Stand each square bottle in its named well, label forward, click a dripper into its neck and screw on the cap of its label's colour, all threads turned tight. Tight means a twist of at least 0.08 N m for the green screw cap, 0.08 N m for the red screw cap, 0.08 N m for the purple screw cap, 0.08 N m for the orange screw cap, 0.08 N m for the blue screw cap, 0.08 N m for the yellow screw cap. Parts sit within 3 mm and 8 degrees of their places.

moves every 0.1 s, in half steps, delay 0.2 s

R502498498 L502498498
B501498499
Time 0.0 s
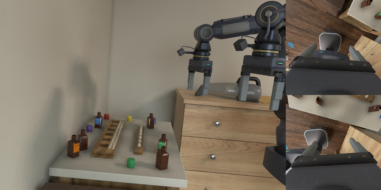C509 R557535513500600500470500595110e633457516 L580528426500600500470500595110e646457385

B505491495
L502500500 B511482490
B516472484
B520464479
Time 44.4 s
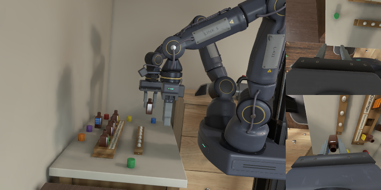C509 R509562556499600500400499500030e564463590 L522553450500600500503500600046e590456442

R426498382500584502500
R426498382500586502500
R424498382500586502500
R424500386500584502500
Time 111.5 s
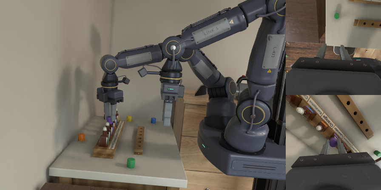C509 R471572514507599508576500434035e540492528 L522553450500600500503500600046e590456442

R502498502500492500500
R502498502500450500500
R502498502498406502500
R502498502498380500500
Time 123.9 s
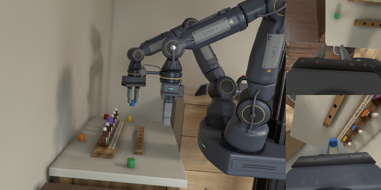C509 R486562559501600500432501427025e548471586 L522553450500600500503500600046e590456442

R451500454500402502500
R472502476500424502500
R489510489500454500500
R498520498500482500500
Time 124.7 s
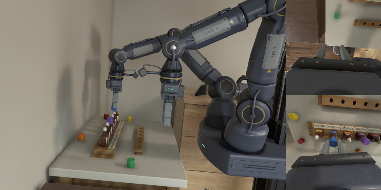C509 R472566545500600500514500401025e536482582 L522553450500600500503500600046e590456442

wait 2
R502500500
R502508500
R502516500
R502522500
R502522500
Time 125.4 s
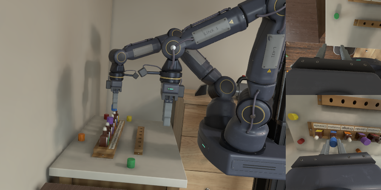C509 R472567545500600500514500401025e536482582 L522553450500600500503500600046e590456442

R502520502
R502516502
R502510500
R502508500
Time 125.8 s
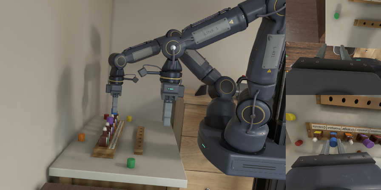C509 R472571545500600500514500401025e535484582 L522553450500600500503500600046e590456442

hold
hold
R502500500498548500500
R502500500498598500500
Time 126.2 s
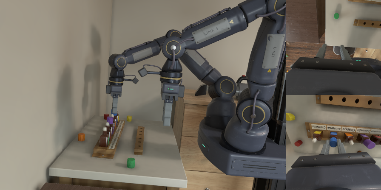C509 R472571545500600500514500401025e535484582 L522553450500600500503500600046e590456442

R502502500500622500500
R502502500500624500500
R502502500500628500500
R502502500500626500500
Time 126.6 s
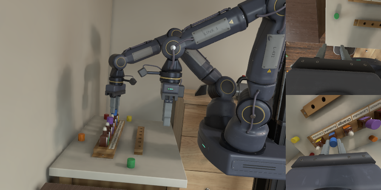C509 R472571545500600500441500419025e536481577 L522553450500600500503500600046e590456442

R502502500500626498500
R502502500500626498500
R502502500500624500500
R504502500500628500500
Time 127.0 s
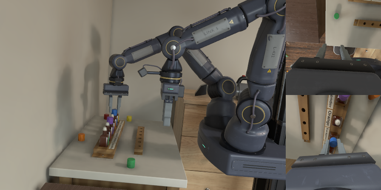C509 R472571545500600500400500494025e538479571 L522553450500600500503500600046e590456442

R502502500500628500500
R502502500500628498500e505496456
R502502500500626498500
R504502500500628500500
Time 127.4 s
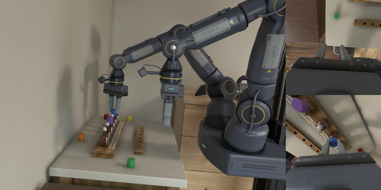C509 R471572545500600500432500574025e539478564 L522553450500600500503500600046e590456442

R504502500500626500500
R504502500500628500500
R504502500498626500500
R504502500500626500500
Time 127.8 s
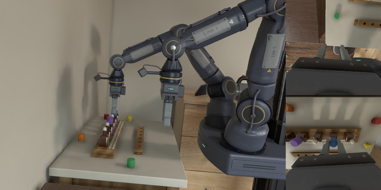C509 R471572545500600500516500599025e540477556 L522553450500600500503500600046e590456442

R504502500500626500500
R502502500500624500500
R502502500498626500500e503514454
R502502500500628500500
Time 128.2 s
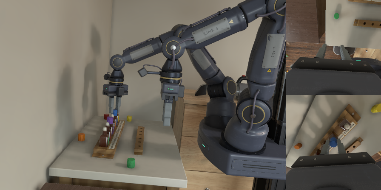C509 R472572545500600500586500550025e542478549 L522553450500600500503500600046e590456442

R504502498500628500500
R502502498500626500500
R502502500500626500500
R502502500500616500510
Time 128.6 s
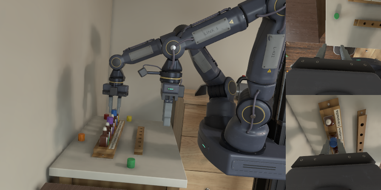C509 R472572545500600500593500463025e543481540 L522553450500600500503500600046e590456442

R502500500500576500500
R502500500500530500500
hold
R502500500
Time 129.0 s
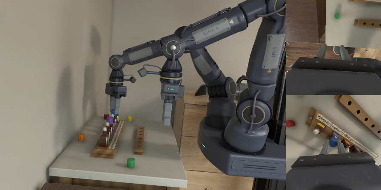C509 R472572545500600500559500420028e543483535 L522553450500600500503500600046e590456442

hold
R502498500500492500500
R502498500500452500500
R502498502500406502500
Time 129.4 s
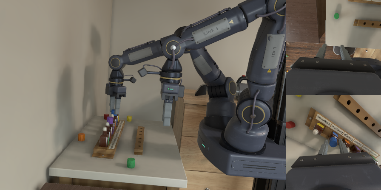C509 R472572545500600500561500421035e543483535 L522553450500600500503500600046e590456442

R502500502500380502500
R502500502500376500500
R502498502500374500500e493490536
R502498502500376500500
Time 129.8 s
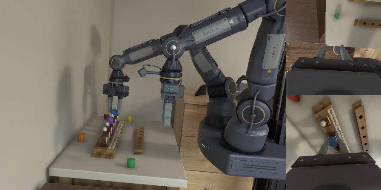C509 R472572545500600500599500484035e543480542 L522553450500600500503500600046e590456442

R502498500500374500500
R502498500500376500500
R502498500500376500500
R502500502500374500500
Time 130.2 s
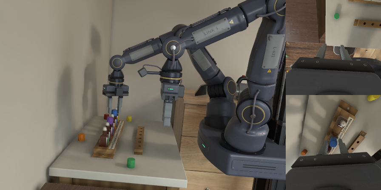C509 R472572545500600500575500567035e542478550 L522553450500600500503500600046e590456442

R502500502500376500500
R502498502500372500500
R502498500500372500500
R502498500500372500500e492504531
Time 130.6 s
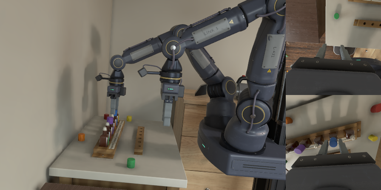C509 R472572545500600500496500600035e540477559 L522553450500600500503500600046e590456442

R502498500500376500500
R502498500500374500500
R502500502500376500500
R502500502500382500485
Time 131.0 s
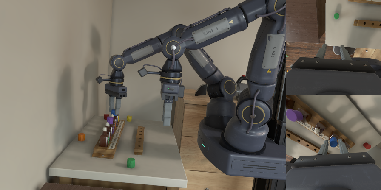C509 R472572545500600500419500558035e539478566 L522553450500600500503500600046e590456442

R502498500500424500500
R502498500
R502498500500496500500
hold
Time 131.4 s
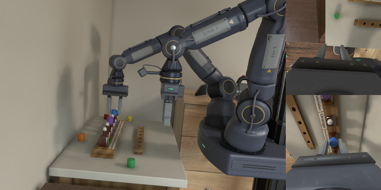C509 R472572545500600500400500506025e538479570 L522553450500600500503500600046e590456442

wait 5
R504500502
hold
hold
hold
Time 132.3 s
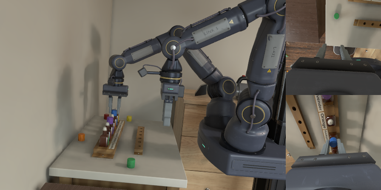C509 R472572545500600500400500506025e538479570 L522553450500600500503500600046e590456442

R504500502500550500500
R502500502500598500500
R502500502500622498500
R502500502500624498500
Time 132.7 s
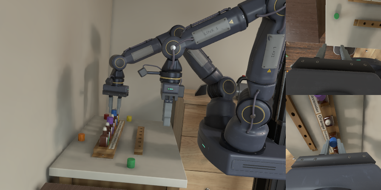C509 R472572545499600499408500539025e538478568 L522553450500600500503500600046e590456442

R502500502500624500500
R504500502502628500500e507498454
R502500502502628498500
R502500502500626498500
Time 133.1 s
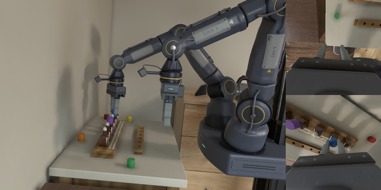C509 R472572545500600499472501596025e540477561 L522553450500600500503500600046e590456442

R504500502500626500500
R504500502500626500500
R504500502502626500500
R502500502500626498500
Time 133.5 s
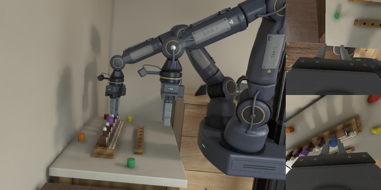C509 R472572546500600499557501582025e541477553 L522553450500600500503500600046e590456442

R502500502500626498500e503514452
R502500502500624500500
R504500500502624500500
R504500502502626500500
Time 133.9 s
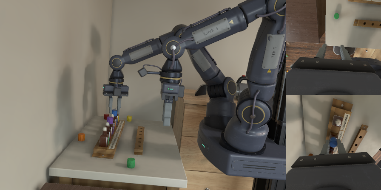C509 R472573546500600499600500508025e542479544 L522553450500600500503500600046e590457442

R504500502500624498500
R504500502500620498500
R502500502502576500500
hold
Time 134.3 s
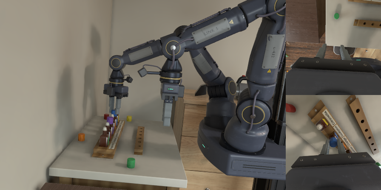C509 R472573546500600499570499429026e543482537 L522553450500600500503500600046e590456442

R502500502500506500500
hold
R502500502500502500511
R502498502
hold
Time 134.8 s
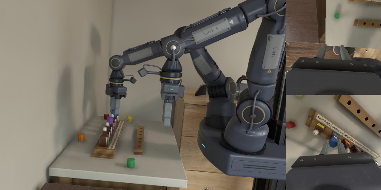C509 R472573546500600500560500420025e543483535 L522553450500600500503500600046e590456442

hold
R502498500500502500504
hold
R502496500
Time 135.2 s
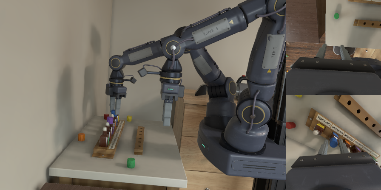C509 R472573546500600500559500419040e543483535 L522553450500600500503500600046e590457442

R502482502
R502468502498496502500
R504456504498484502500
R507458513500464500500
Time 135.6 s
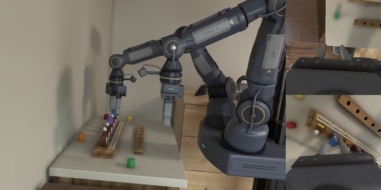C509 R472569546500600500560500420040e544482536 L522553450500600500503500600046e590456442

R514472535500430500500
R524488562500398500500
R534498593500382500500e511462575
R542498611500378500500
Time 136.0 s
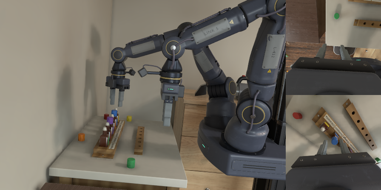C509 R474564552500600500589500454040e547475544 L522553450500600500503500600046e590457442

R547500624500376500500
R547502626500376500500
R542520613500376500500
R535542595500378500500
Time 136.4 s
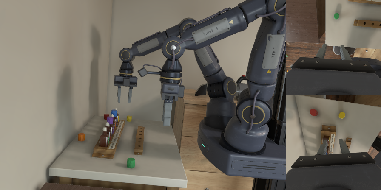C509 R483564576500600499592500538040e551468564 L522553450500600500503500600046e590457442

R524574562502396500500
R515592537502420500500
R507576513500456500500
R504546504
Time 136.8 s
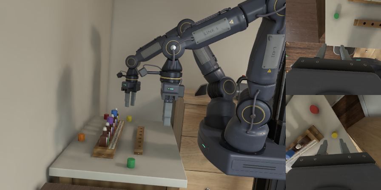C509 R488578590500600500543500590040e548470577 L522553450500600500503500600046e590457442

R502518500
hold
hold
hold
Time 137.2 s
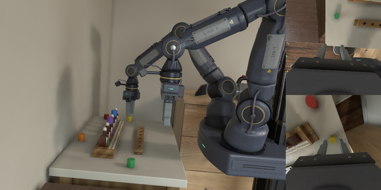C509 R488584591500600500537500593040e545473579 L522553450500600500503500600046e590457442

hold
hold
hold
R502498498
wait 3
R500512500
R500524498
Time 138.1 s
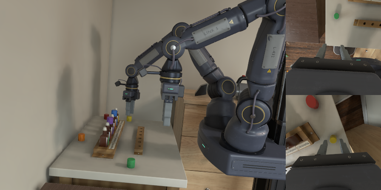C509 R488584591500600500537500593040e545473579 L522553450500600500503500600046e590457442

R502530498
R502524500
R502514502
R502504500
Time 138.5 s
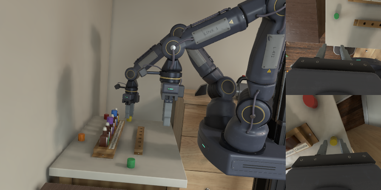C509 R488589590500600500537500593040e542475579 L522553450500600500503500600046e590457442

hold
R502498500502498500475
hold
R502500500500500500500
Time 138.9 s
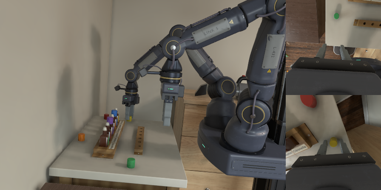C509 R488590591500600500536500593040e542475578 L522553450500600500503500600046e590457442

hold
R502498500
hold
hold
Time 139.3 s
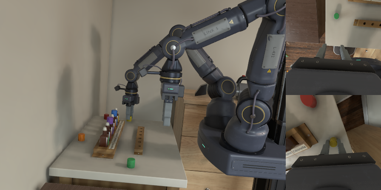C509 R488590591500600500536500593025e542476578 L522553450500600500503500600046e590457442

hold
R502484500
R502466500500496500500
R500432498500472500500
R498406496500444500500
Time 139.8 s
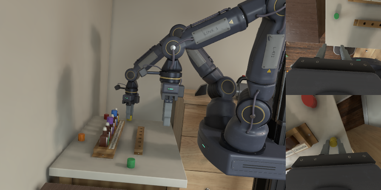C509 R488587590500600500535500594025e544474578 L522553450500600500503500600046e590457442

R497394492500416500500e549464518
R493402485500394500500e541474519
R488432475500382500500
R484466467500378498500
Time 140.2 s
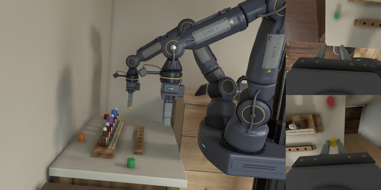C509 R487567589500600500481500598025e553467582 L522553450500600500503500600046e590456442

R479490458500380500500
R473496450500378500500
R472498446500380500500
R470500442500378500500
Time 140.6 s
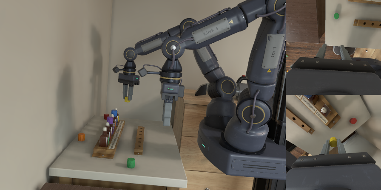C509 R482562581500600500413500549025e552468585 L522553450500600500503500600046e590456442

R472500444500378502500
R474500446500380502500
R477498454500380500500
R481500461500378500500
